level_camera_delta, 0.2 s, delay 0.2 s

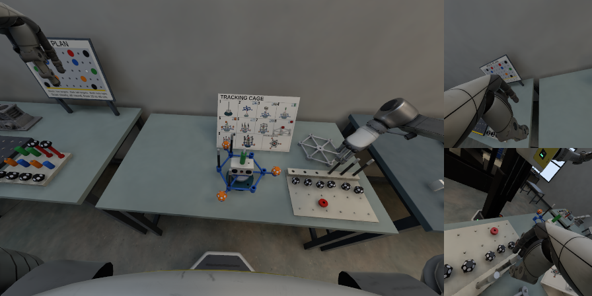R 533 548 397, 0 100 0, -91 0 -42, 26, tips 15 30 134, 25 71 135, 7 72 135, -11 43 72. L -403 174 384, 0 100 0, 47 0 -89, 35, tips 13 -16 134, 16 -87 136, 7 -47 80, -11 -43 71. Base. Camera 1486, 0 77 64, 100 0 0

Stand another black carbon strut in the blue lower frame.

R498499500500500500501t500500500i500500500m500500500r500500499 L500500500500500500501t500500500i500500500m500500500r500500500 B500500500
